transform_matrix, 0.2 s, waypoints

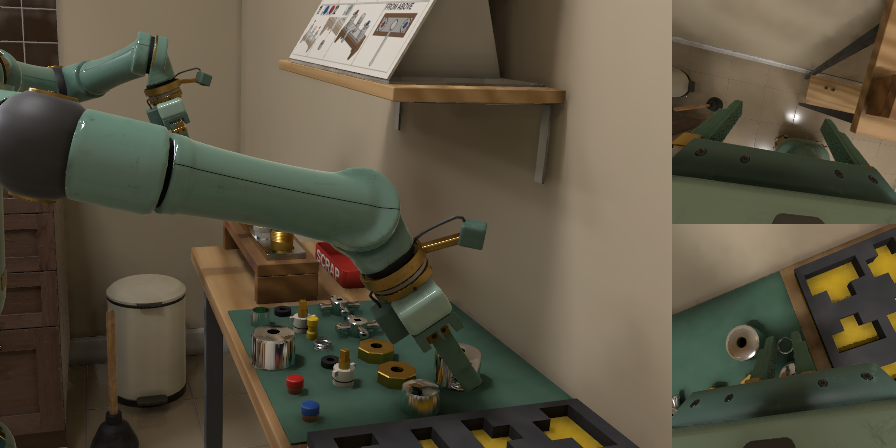R 657 -532 41, 57 -8 -82, -14 -99 0, 22. L 473 308 120, 34 0 -94, 0 -100 0, 110. Base. Camera 298 -1183 385, 30 92 -25, 95 -30 4
right matrix: 0.809 -0.139 0.571 0.657 -0.116 -0.990 -0.076 -0.532 0.576 -0.004 -0.818 0.041; gripper: 0.022
left matrix: 0.940 -0.004 0.342 0.473 -0.003 -1.000 -0.004 0.308 0.342 0.003 -0.940 0.120; gripper: 0.110
base: 0.000 0.000 0.000

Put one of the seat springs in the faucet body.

right matrix: 0.810 -0.139 0.571 0.647 -0.117 -0.990 -0.075 -0.521 0.575 -0.006 -0.818 0.060; gripper: 0.000
left matrix: 0.940 -0.004 0.342 0.473 -0.003 -1.000 -0.004 0.308 0.342 0.002 -0.940 0.120
